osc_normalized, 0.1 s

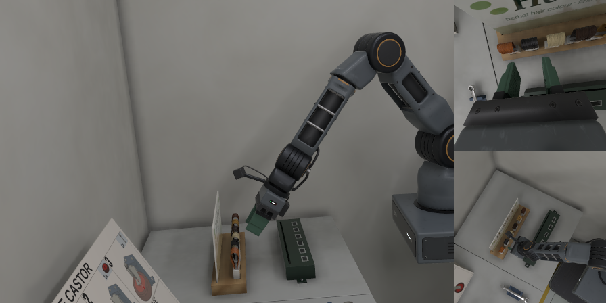R 565 163 137, 58 5 -81, 8 -100 0, 39. Camera 451 1373 602, 13 -97 -22, -99 -11 -10

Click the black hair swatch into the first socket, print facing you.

[0.056, 0.006, -0.032, -0.011, -0.008, 0.000, 0.17]
